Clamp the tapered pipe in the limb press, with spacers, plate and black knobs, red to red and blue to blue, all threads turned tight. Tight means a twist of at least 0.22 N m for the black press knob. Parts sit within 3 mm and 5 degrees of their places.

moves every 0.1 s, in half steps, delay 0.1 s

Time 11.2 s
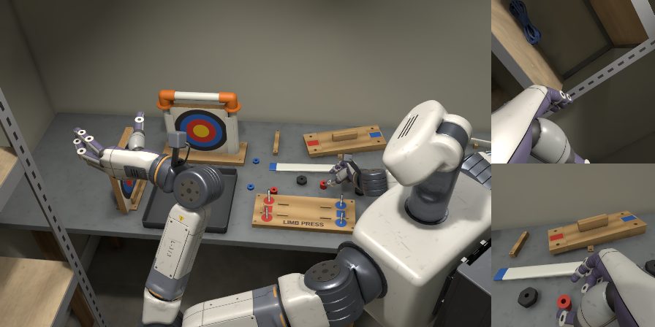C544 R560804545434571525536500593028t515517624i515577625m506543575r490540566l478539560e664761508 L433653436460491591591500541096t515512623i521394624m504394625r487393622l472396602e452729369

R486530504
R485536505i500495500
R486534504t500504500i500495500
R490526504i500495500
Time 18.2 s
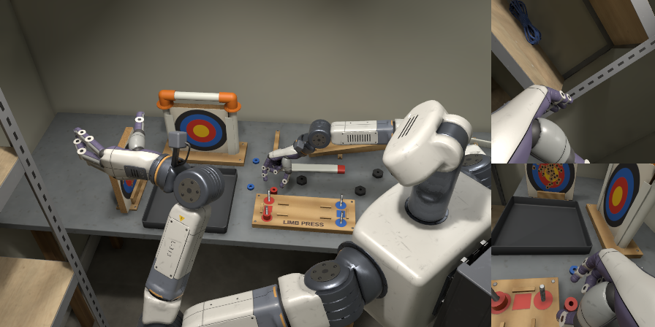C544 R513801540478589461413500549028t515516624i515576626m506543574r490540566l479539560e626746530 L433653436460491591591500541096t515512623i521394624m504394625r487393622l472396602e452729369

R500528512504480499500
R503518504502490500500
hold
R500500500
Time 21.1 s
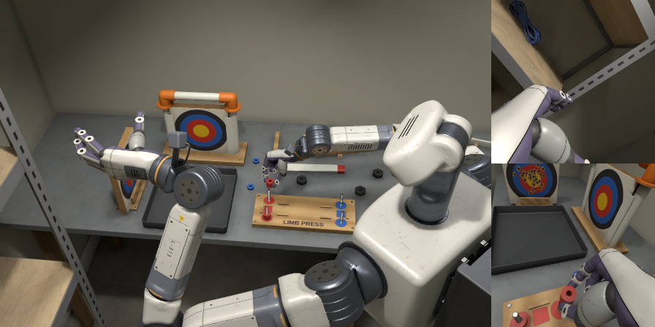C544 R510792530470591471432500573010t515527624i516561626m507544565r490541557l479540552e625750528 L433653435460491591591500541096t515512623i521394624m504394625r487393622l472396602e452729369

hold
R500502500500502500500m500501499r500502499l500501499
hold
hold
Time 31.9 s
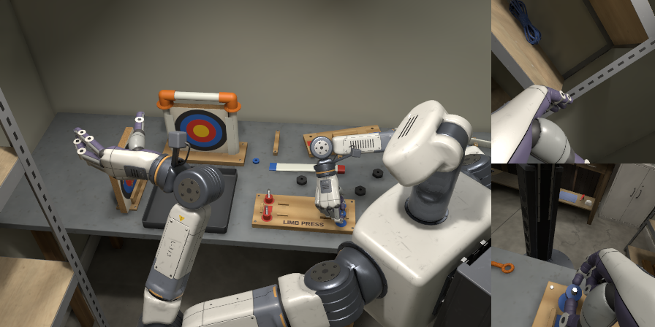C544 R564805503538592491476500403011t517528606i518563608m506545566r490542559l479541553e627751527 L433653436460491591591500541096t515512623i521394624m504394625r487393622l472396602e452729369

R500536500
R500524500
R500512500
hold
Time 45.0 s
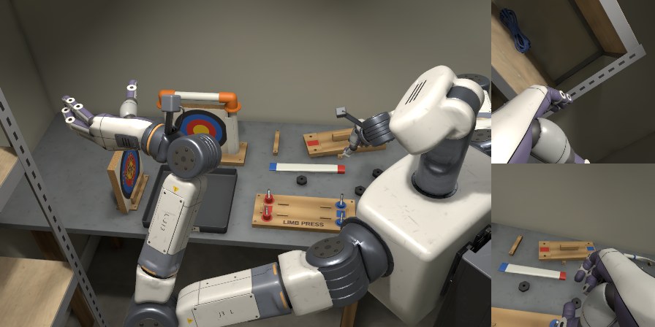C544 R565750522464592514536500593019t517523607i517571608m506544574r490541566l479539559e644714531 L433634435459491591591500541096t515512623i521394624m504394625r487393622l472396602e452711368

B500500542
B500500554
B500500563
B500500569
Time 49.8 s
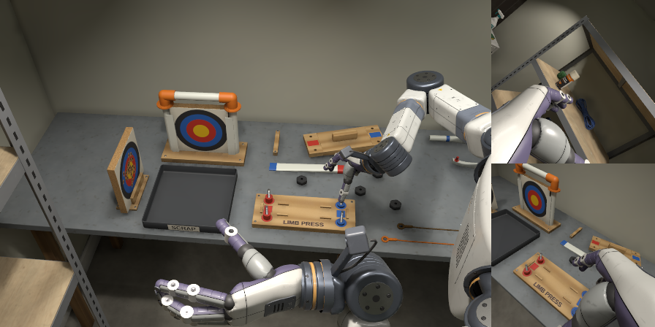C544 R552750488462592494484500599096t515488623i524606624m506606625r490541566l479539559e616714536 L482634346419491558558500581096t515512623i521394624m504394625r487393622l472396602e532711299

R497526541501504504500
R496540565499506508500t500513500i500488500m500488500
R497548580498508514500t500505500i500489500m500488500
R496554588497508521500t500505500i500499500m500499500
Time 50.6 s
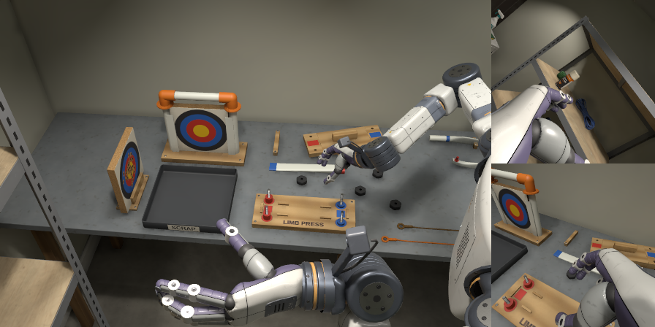C544 R549769517444582497495500600059t515512624i524586626m506586625r490540566l478539559e643712539 L482634346419491558559500581096t515512623i521394624m504394625r487393622l472396602e532711299

R492556588499510506500t500502500i500500499m500499500l501500500e512494500
R492554586500510498500t500499500i500499500m500499500
R490550587500510490500i500498500
R489550585500508478500
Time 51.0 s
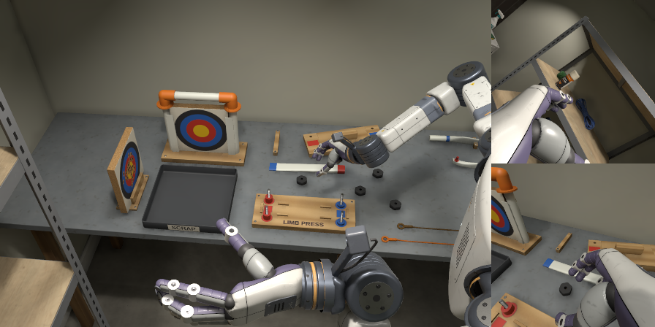C544 R547781537442581500501500600057t515512624i524585625m506583625r490540566l479539560e647711539 L482634347419491558558500581096t515512623i521394624m504394625r487393622l472396602e532711298

R487548583499508470500
R486548577499508466500
R485548573498508464500
R487546569496508464500e434518494
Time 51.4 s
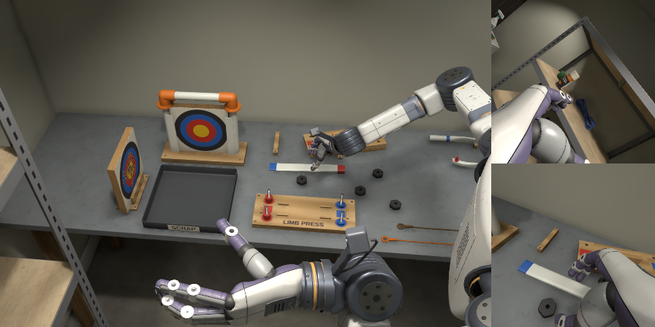C544 R545792555462592503507500600058t515511624i523583625m506583625r490540566l479539560e639714538 L482634346419491558558500581096t515512623i521394624m504394625r487393622l472396602e532711298

R488546565497508466500e430518491
R492540550498506472500
R495534531499504482500
R499520516500502490500
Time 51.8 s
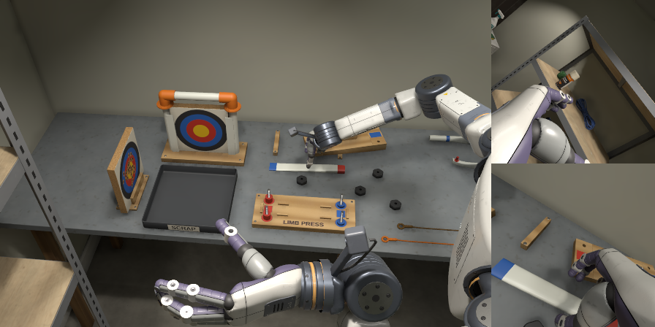C544 R544802567484599501512501599058t515511624i523583625m506583625r490540566l479539560e625719536 L482634347419491558558500581096t515512623i521394624m504394625r487393622l472396602e532711299

R501508506
hold
hold
R498518498t500503500i500498500m500498500
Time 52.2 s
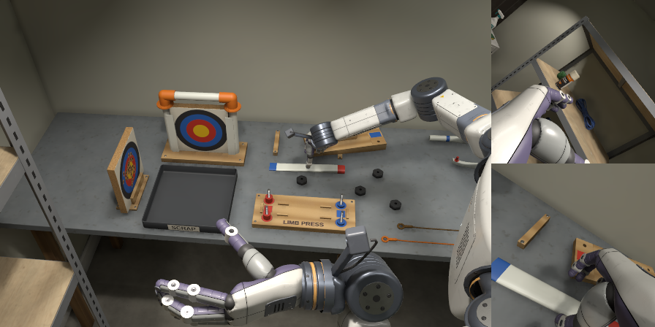C544 R544803568486599501512500599058t515511624i523583625m506583625r490540566l479539560e622720535 L482634346419491558558500581096t515512623i521394624m504394625r487393622l472396602e532711299

R496536499t500505500i500495500m500495500
R494542501
R496538501502500502500t500505500i500495500m500495500
R498528500t500504500i500495500m500495500
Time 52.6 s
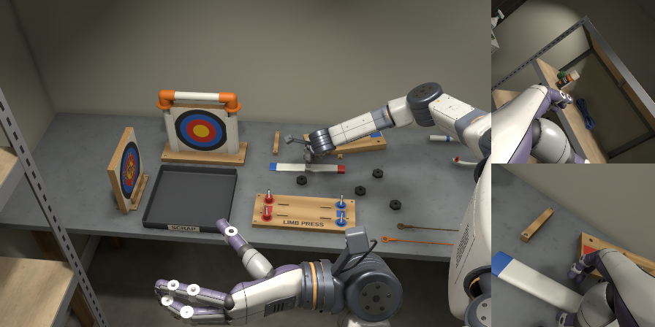C544 R543811568486599502512500599049t515515624i523578625m506579625r490540566l479539560e620723534 L482634347419491558558500581096t515512623i521394624m504394625r487393622l472396602e532711299

R500518500t500504500i500495500m500495500
R500510500t500504500i500495500m500495500
Rt500504500i500495500m500495500
Rt500504500i500495500
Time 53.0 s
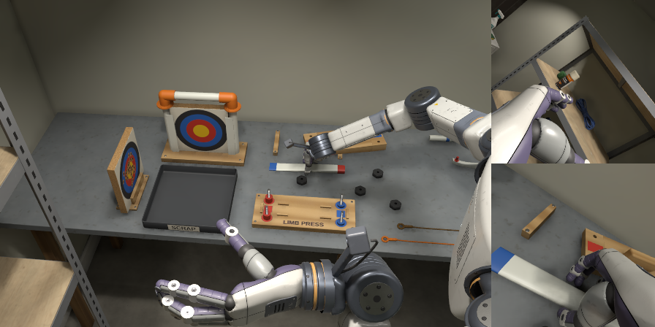C544 R543814569486599503512499599039t515519624i523572625m506574625r490540566l479539560e619726533 L482634346419491558558500581096t515512623i521394624m504394625r487393622l472396602e532711299

Rt500504500i500495500m500495500
Rt500504500i500495500
Rt500499500i500499500m500496500
Rm500496501
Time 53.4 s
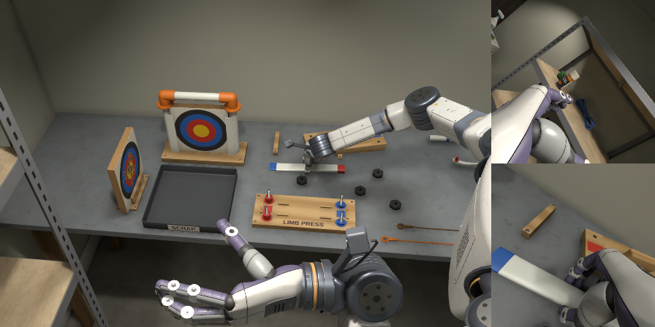C544 R543814569486599503512499599032t515522625i524568626m506570625r490540566l479539560e619726533 L482634346419491558558500581096t515512623i521394624m504394625r487393622l472396602e532711299

R500502498498498500500i500501500
R499490496498496500500m500496500
R499478492498490500500t500502500i500499500m500499500
R495466481500466500500t501510499i500495499m500496498r500500499l500500499e531468517
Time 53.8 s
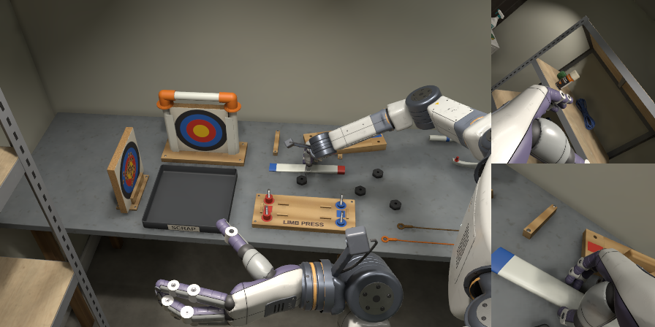C544 R543812568486599502510500599033t515520624i524569626m506566626r490540566l479539560e619725533 L482634346419491558558500581096t515512623i521394624m504394625r487393622l472396602e532711299

R495464466500442500500t501518496i499490497m500493497r500500497l500500497
R496468460500432500500t502523494i499488497m499490496
R498472460500428500500t499501501i500497501m500497501r500500501l500500501
R496476460500428500500t499495503m500500503
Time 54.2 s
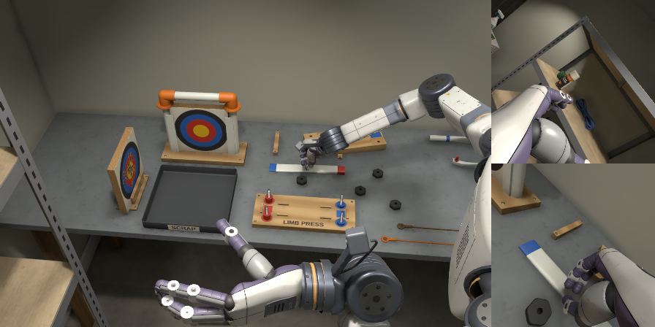C544 R542805561487599496468499595004t516539620i523558623m506558622r491540564l479539557e628719537 L482634346419491558559500581096t515512623i521394624m504394625r487393622l472396602e532711299

R494478461498428500500t499493504i501501502m500500503
R492478461498428500500t500501501i500496500m500496501
R494478461500430500500t500505500i500494500m500495500e515464508
R494480464500436500500t500506500i500494500m500494500e499468506
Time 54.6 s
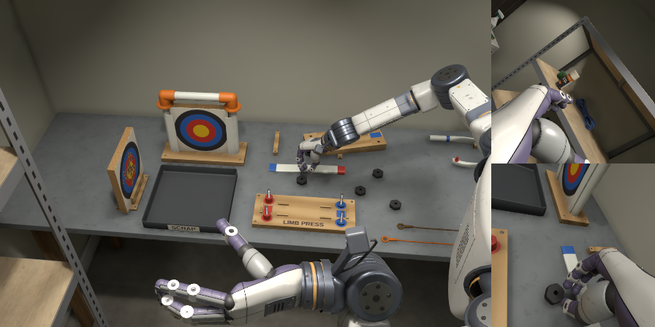C544 R541800552491599490424500564009t515533624i524558625m506557626r490540566l479539560e636713539 L482634347419491558558500581096t515512623i521394624m504394625r487393622l472396602e532711299

R495482470500446500500t500505500i500495500m500494500e495470505
R496484472500450500500t500505500i500495500
R496486472500450500500t500505500
R494486473500450500500t500502499i500498499m500498499
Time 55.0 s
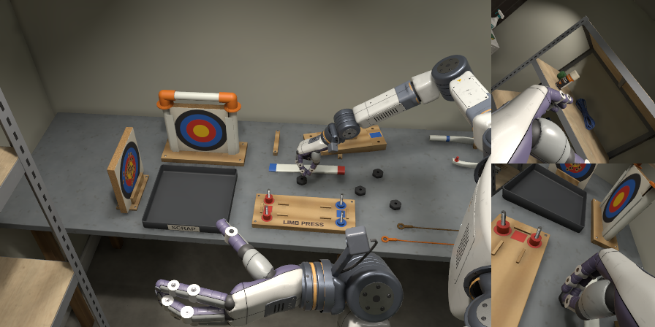C544 R540796545496599487404500528000t515540624i524552626m506551626r490540566l479539560e635706540 L482634346419491558558500581096t515512623i521394624m504394625r487393622l472396602e532711299

R493484471500450500500t501511496i498494497m500494497r500500498l500500498
R494482464500440498500t501517493i498491496m499492495r500500497l500500497e497532494
R495480458500432500500t501515494i498492497m499493496l501500497e489534494
R495478456498428500500t500505498i499497499m500498499r500500497l501501497e475524494
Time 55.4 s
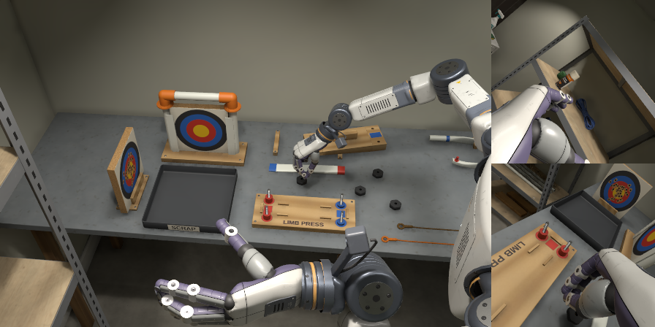C544 R539793538502599487401500487000t515543623i524550625m506549624r491540564l479539558e634709539 L482634346419491558558500581096t515512623i521394624m504394625r487393622l472396602e532711298

R491476457500426500500t500502500i499499500m500499500r500500497e461516494
R491478457500428500500l500500498e452510494
R491478459500428500500r499501498l500501498e446510491
R493482459500428500500e441510487
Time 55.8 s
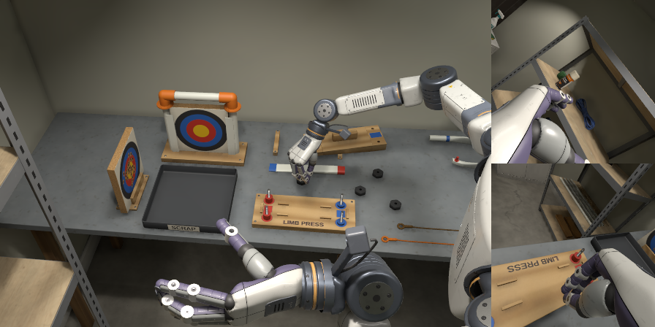C544 R537788528508599489422500438000t515542624i524551626m506550625r491540561l479540555e627712538 L482634346419491558558500581096t515512623i521394624m504394625r487393622l472396602e532711298

R493486457500428500500l500501500e435508484
R495498458500430498500r500500501l500499501e432508481
R496514460500432498500e427512475
R495540468502446500500
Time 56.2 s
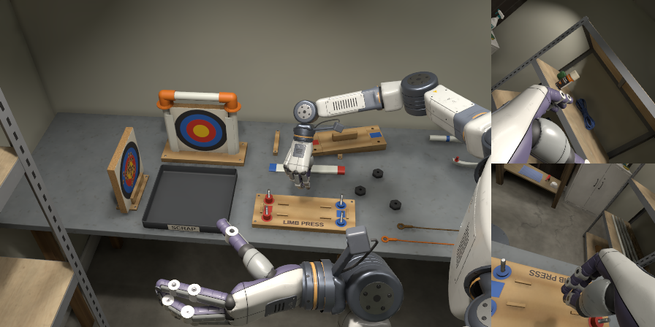C544 R536786519513599495465500406000t515542624i524551626m506550625r490541560l479540555e613714535 L482634346419491558558500581096t515512623i521394624m504394625r487393622l472396602e532711298

R496562476502464500500
R500572488500482500500
R500568498500494500500
R500554502
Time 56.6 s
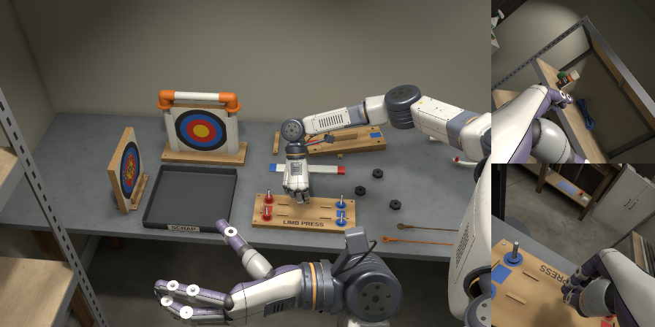C544 R536799515513599498488500401000t515542624i524551626m506550625r490541561l478540555e602721529 L482634346419491558558500581096t515512623i521394624m504394625r487393622l472396602e532711298

R500538500
R500518500
Rl500500501
hold
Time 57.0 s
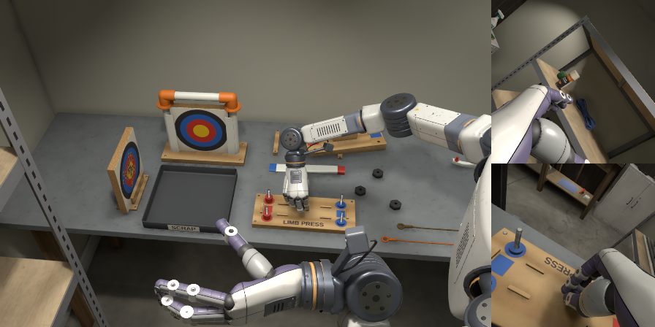C544 R536806515513599499488500401000t515542624i524551626m506550625r490541561l478540555e600725525 L482634346419491558558500581096t515512623i521394624m504394625r487393622l472396602e532711298

hold
Rl501500500
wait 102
R502500512500520500500t500500499i500501500m501502500r500500501
R504500526500542502500t500487501i502514502m501514501r500500502l500500502e540490524
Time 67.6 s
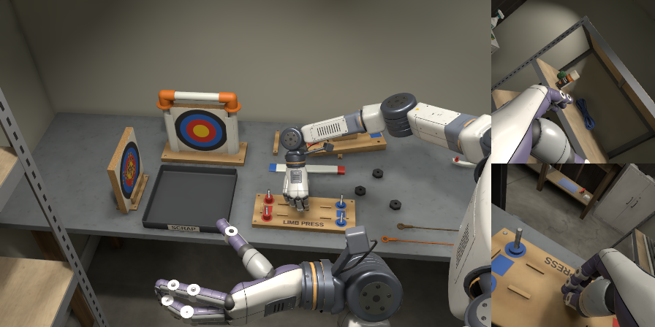C544 R536806515513599499488500401000t515542624i524551626m506550625r490541561l479540556e600725526 L482634346419491558558500581096t515512623i521394624m504394625r487393622l472396602e532711298

R506498536501556504500t500473501i501524501m501528501r500501503l500500503
R506496539501564504500t500471500i501528500m500529500r500501503
R506498539501568504500i499519498r500500502l500500502
R506498539501568504500i499511498m499509499
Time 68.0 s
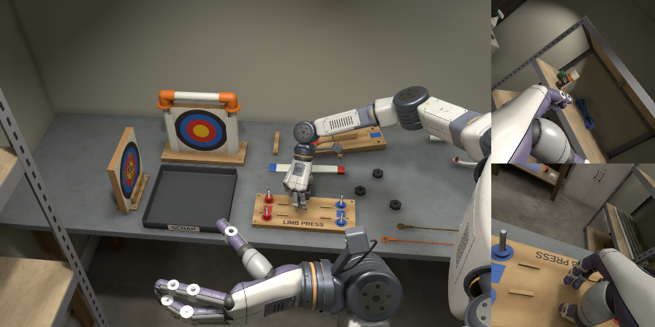C544 R537805522511599495451500413038t515520625i525572627m507574626r490541564l479540558e611723531 L482634347419491558559500581096t515512623i521394624m504394625r487393622l472396602e532711298

R506498538502566502500r500499501
R506496539502568502500m500501500r500499501e554472520
R506498539502568502500
R506498539502568502500
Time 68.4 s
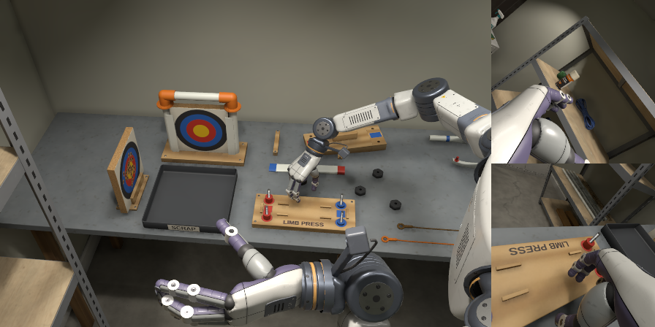C544 R538805531505600492414500448057t515511624i524582625m506583625r490540565l478540559e625720536 L482634346419491558559500581096t515512623i521394624m504394625r487393622l472396602e532711298

R505498534504560501500
R505498530504552501500e509466509
R502498526502548500500e499458508
R502498524500546500500e499468506
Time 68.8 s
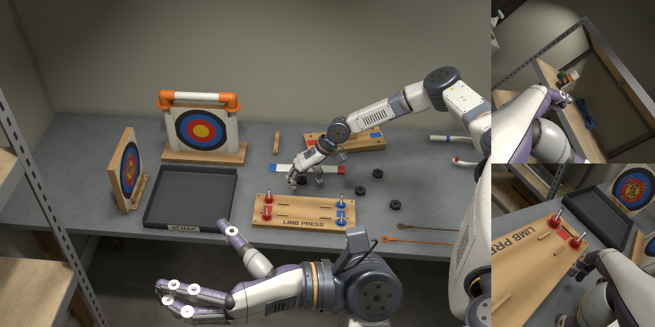C544 R539805538501600493400500492057t515511624i524583625m506583625r490540566l478540559e631713538 L482634347419491558559500581096t515512623i521394624m504394625r487393622l472396602e532711298

R504498522500542500500e507490503
R504498524502542500500e514512498
R504500528502550498500e521530495
R506500536502562500500
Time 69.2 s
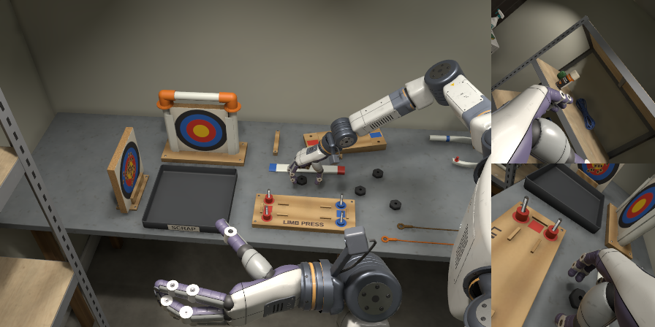C544 R539804543499600494403500524057t515511624i524583625m506583625r490540566l478540559e632710539 L482634347419491558559500581096t515512623i521394624m504394625r487393622l472396602e532711298

R505498542504568499500
R503496542504568499500
R502498538504570497500
R504500538504570497500
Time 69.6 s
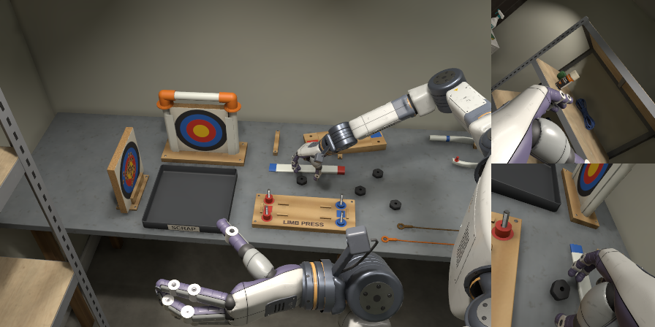C544 R541804552497600496425500566057t515511624i524583625m506583625r490540566l478540559e634716538 L482634346419491558558500581096t515512623i521394624m504394625r487393622l472396602e532711298

R504500538502568498500
R504502538501568496500
R504506538501568496500e449514488
R504508538501566496500
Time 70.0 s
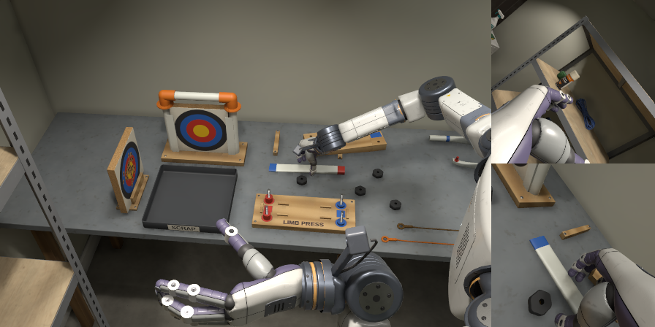C544 R542804560498600499468500595057t515511624i524583625m506583625r490540566l478540559e627721536 L482634346419491558558500581096t515512623i521394624m504394625r487393622l472396602e532711298

R503510530500554498500
R501514520500540498500
R502510512500522498500
R501504504
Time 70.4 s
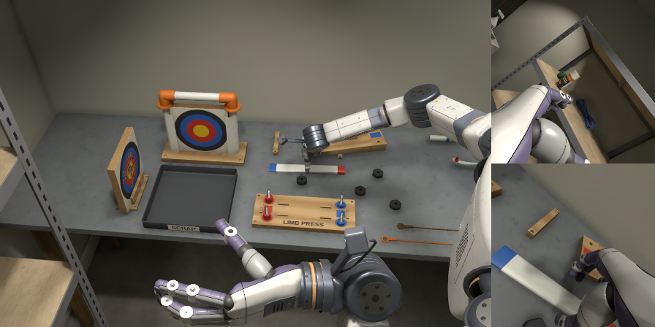C544 R542806567499600499509501600057t515511624i524583625m506583625r490540566l478540559e617724533 L482634346419491558558500581096t515512623i521394624m504394625r487393622l472396602e532711298

hold
R500500500
Rt500502500i500498500m500498500
R498510500502500500500t500506500i500497500m500497499
R498522500t500502500i500498500m500498500
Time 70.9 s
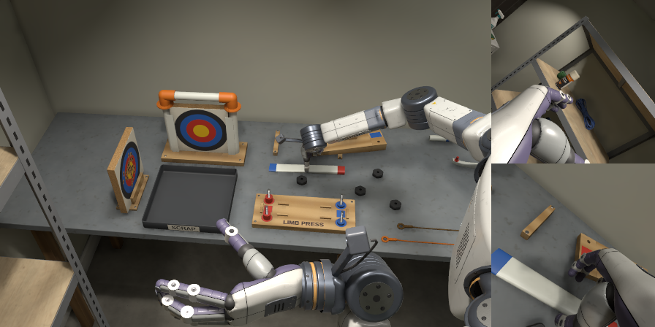C544 R542807567500600499512501599056t515511624i524582625m506582625r490540566l478540559e615725532 L482634346419491558558500581096t515512623i521394624m504394625r487393622l472396602e532711298

R500528500
R500528500
R500522498
R500514500
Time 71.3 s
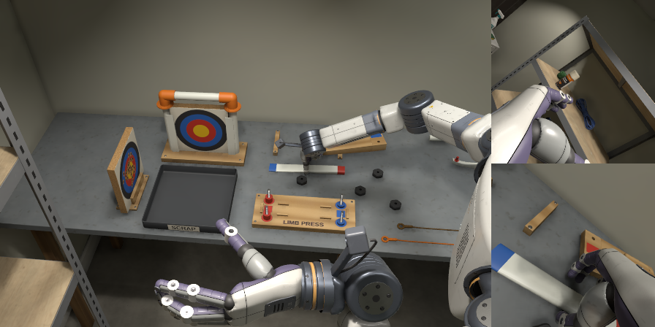C544 R542812568500600500512500599052t515514624i524580625m506581625r490540566l478540559e614728530 L482634346419491558558500581096t515512623i521394624m504394625r487393622l472396602e532711298

R500506502
R500502500
hold
hold
Rt500503500i500496500m500496500
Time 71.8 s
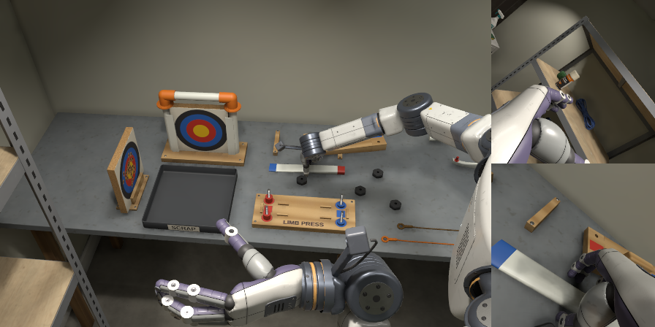C544 R542814568500600500512500599052t515513624i524580625m506580625r490540566l478540559e613729530 L482634346419491558558500581096t515512623i521394624m504394625r487393622l472396602e532711298

Rt500505500i500495500m500495500
Rm500495500
Rt500504500i500496500m500495500
Rt500503500i500496500m500495500
Rt500503500i500496500m500495500
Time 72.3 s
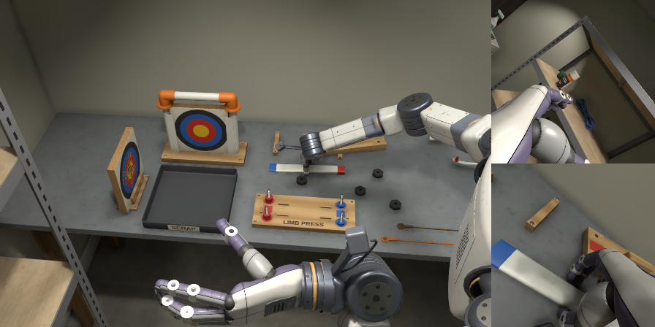C544 R542814568500600500512500599042t515518624i524575625m506575625r490540566l478540559e613729530 L482634346419491558558500581096t515512623i521394624m504394625r487393622l472396602e532711298

Rt500503500i500496500m500495500
Rt500504500i500496500m500495500
Rt500504500i500496500m500495500
Rt500499500i500496500m500499500
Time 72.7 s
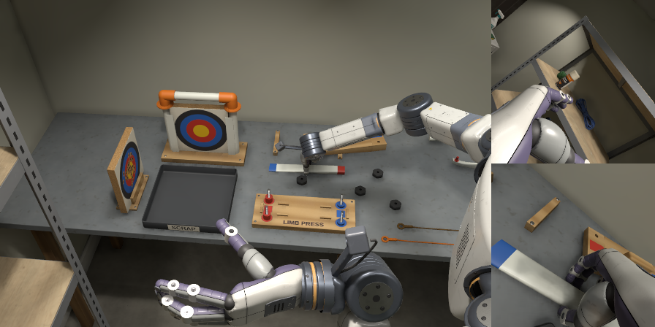C544 R542814568500600500512500599034t515521624i524570625m506569625r490540566l478540559e613729530 L482634346419491558558500581096t515512623i521394624m504394625r487393622l472396602e532711298

Ri500496500
Rt500507499i499499500m500496499
Rt501517497i499496499m500492497r500500497l501500498
Rt502524494i499493498m499489496
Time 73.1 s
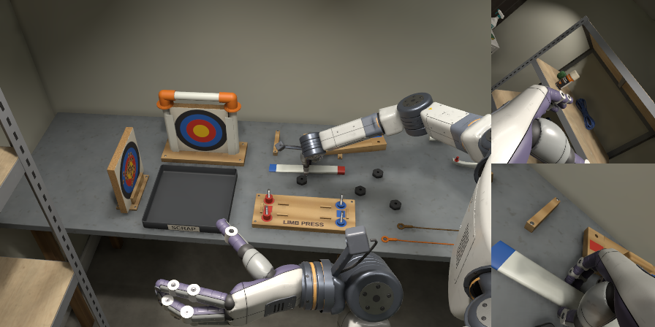C544 R542814568500600500512500599032t515521624i524568625m506567626r490540566l478540559e613729530 L482634346419491558558500581096t515512623i521394624m504394625r487393622l472396602e532711298

Ri499491497r500500497l501500497
Rt502522494i499490497m499488495r500500497
Rr500500497l500500498
Rm500488496r500500497l500500498
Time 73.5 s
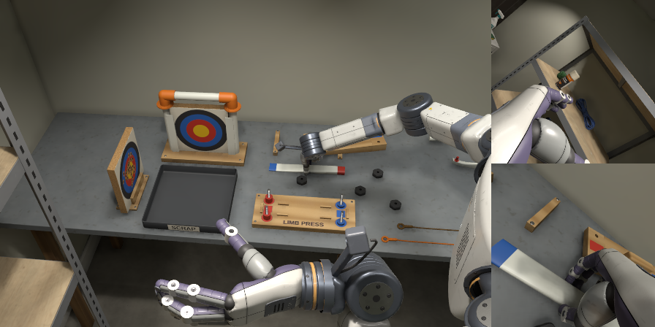C544 R542814568500600500512500599029t515523624i524568625m506567625r490540562l479540556e613729530 L482634346419491558558500581096t515512623i521394624m504394625r487393622l472396602e532711298

hold
Rr500501497l500501498
R500490498500498500500
R499478496500492500500
R497468484500472500500t501522494r499501498l500501498
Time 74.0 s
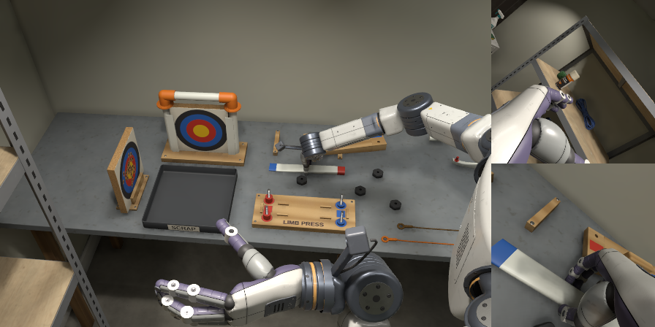C544 R542813567500600500512500599029t515523624i524568625m506567626r490541558l479541553e614728530 L482634346419491558558500581096t515512623i521394624m504394625r487393622l472396602e532711298

R497464470500446500500
R496464462500432500500e555462526
R495470458500430500500r500502499e550460522
R495476458500430500500
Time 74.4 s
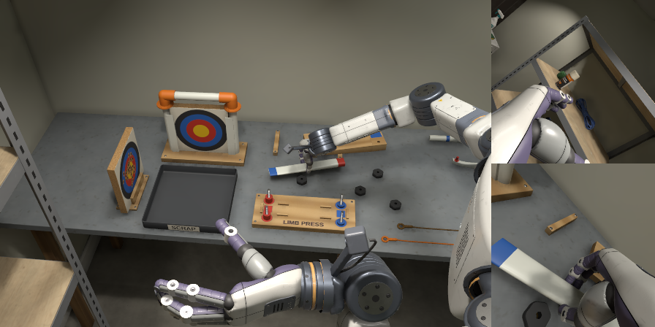C544 R541806562500600500477500597029t515523624i524568625m506567626r490541557l478542551e623722535 L482634347419491558559500581096t515512623i521394624m504394625r487393622l472396602e532711298

R496478460498428498500
R496478460498428498500
R495478458498428500500
R493476459498430502500
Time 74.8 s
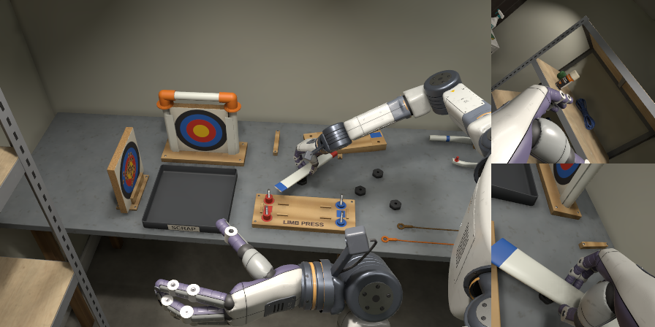C544 R540801553501600500430501572029t515523624i524568625m506567626r490543556l478542551e632716538 L482634347419491558558500581096t515512623i521394624m504394625r487393622l472396602e532711298

R494476461498430500500
R496480462500432500500
R494480464500436500500e495472505
R495480468498440500500e488474504
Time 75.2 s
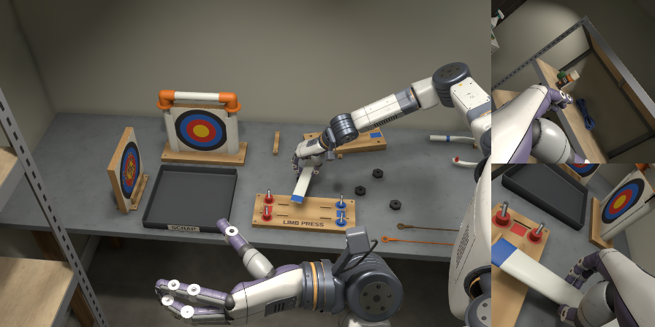C544 R539796544501600500404501527029t515523624i524567625m506567626r490543556l478542551e636711539 L482634346419491558558500581096t515512623i521394624m504394625r487393622l472396602e532711298

R495480470498444500500
R497484468500442500500
R494480464500436500500
R494478461498430500500
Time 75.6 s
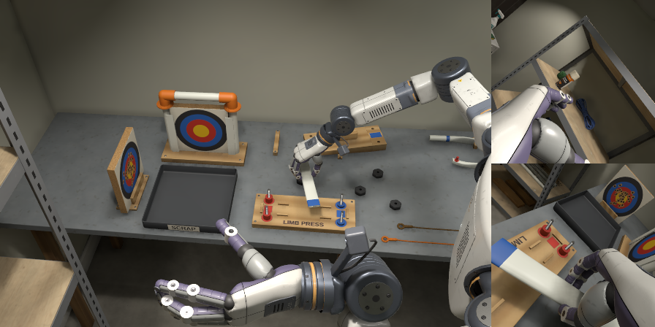C544 R539792537501600500401501484029t515523624i524567625m506567626r490543556l478542551e635707540 L482634346419491558558500581096t515512623i521394624m504394625r487393622l472396602e532711298

R495478456498428500500
R495478456500428500500
R493478459500428500500e457506495
R494482461498428500500e446506492
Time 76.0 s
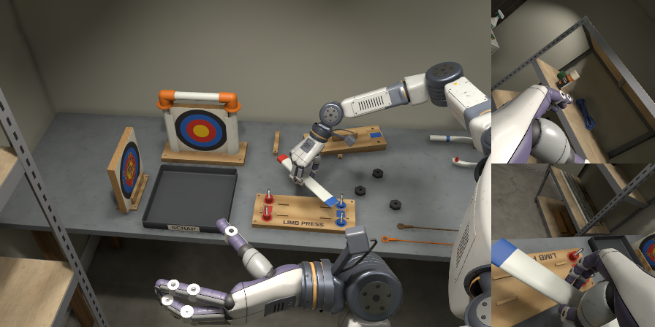C544 R537787528501600500423500436029t515523624i524567625m506567626r490543556l478542551e629711539 L482634347419491558558500581096t515512623i521394624m504394625r487393622l472396602e532711298

R494492461498428500500e439514488
R494506461500430500500e434518482
R497534466500442500500e438524480
R498558474500456500500e450528478
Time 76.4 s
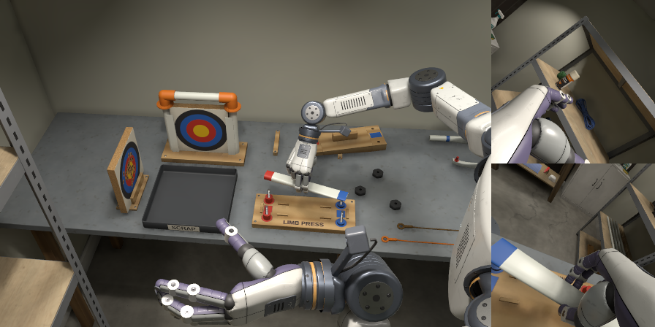C544 R536786519500600499467500406029t515523624i524567625m506567626r490543556l478542551e617713536 L482634347419491558558500581096t515512623i521394624m504394625r487393622l472396602e532711298

R500570486500476500500
R499568496500492500500
R502558500
R500542502
